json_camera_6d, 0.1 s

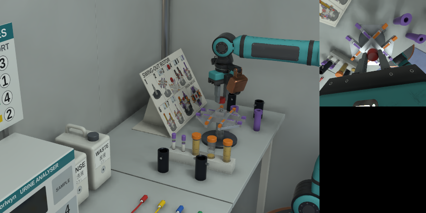R 250 -33 1850, -1 92 40, 85 -21 49, 31. Camera 1730, 1 -92 -40
{"arm": {"position": [0.250, -0.033, 1.850], "rotation": [-0.531, -0.342, 0.775, 0.847, -0.208, 0.488], "gripper": 0.031}}

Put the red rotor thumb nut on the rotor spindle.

{"arm": {"position": [0.250, -0.022, 1.840], "rotation": [-0.570, -0.332, 0.751, 0.822, -0.224, 0.524], "gripper": 0.021}}
